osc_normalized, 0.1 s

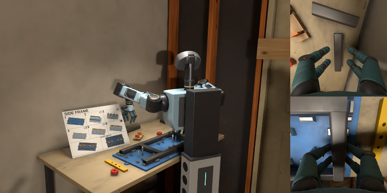R 233 -41 900, 0 -1 -100, 42 -91 0, 25, tips 18 -20 130, 19 21 131, -19 21 131, -19 -21 131. L 572 221 945, 0 0 -100, 86 51 0, 42, tips 18 29 131, 19 -29 131, -19 -29 131, -19 30 131. Base. Camera -1319 858 1531, 91 -37 -19, -38 -93 1

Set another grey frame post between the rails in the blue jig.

[-0.002, -0.001, -0.015, 0.000, 0.000, 0.000, 0.82, 0.000, 0.000, 0.000, 0.000, 0.000, 0.000, 0.000, 0.000, 0.000, 0.000, 0.000, 0.000, 0.000, 0.000, 0.000, 0.000, 0.000, 0.000, 0.24, 0.000, 0.000, 0.000, 0.000, 0.000, 0.000, 0.000, 0.000, 0.000, 0.000, 0.000, 0.000, 0.000, 0.000, 0.000]
